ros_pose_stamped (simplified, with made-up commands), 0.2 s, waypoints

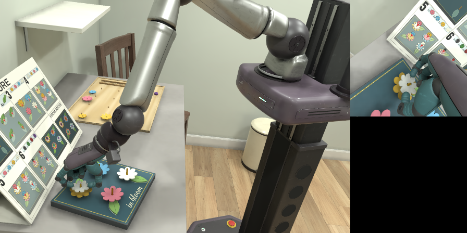R 643 80 858, 0 -2 -100, 98 -21 1, 20, tips 17 22 106, 17 71 108, 6 44 66, -10 42 58, -22 41 53. Base. Camera 660 720 1429, -33 -82 -48, -94 31 11
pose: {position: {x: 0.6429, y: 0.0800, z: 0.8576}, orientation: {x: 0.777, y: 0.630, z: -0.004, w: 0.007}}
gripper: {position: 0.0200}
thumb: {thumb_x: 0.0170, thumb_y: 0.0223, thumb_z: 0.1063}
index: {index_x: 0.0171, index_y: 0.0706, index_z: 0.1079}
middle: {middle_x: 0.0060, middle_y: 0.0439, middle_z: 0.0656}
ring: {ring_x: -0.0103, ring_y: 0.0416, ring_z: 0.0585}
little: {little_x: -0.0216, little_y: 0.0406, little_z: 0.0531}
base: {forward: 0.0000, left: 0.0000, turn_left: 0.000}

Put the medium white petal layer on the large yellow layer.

pose: {position: {x: 0.6422, y: 0.0795, z: 0.8537}, orientation: {x: 0.777, y: 0.630, z: -0.004, w: 0.007}}
gripper: {position: 0.0188}
thumb: {thumb_x: 0.0180, thumb_y: 0.0223, thumb_z: 0.1063}
index: {index_x: 0.0171, index_y: 0.0696, index_z: 0.1079}
middle: {middle_x: 0.0060, middle_y: 0.0439, middle_z: 0.0660}
ring: {ring_x: -0.0104, ring_y: 0.0417, ring_z: 0.0586}
little: {little_x: -0.0213, little_y: 0.0407, little_z: 0.0532}
base: {forward: -0.0001, left: -0.0001, turn_left: 0.000}
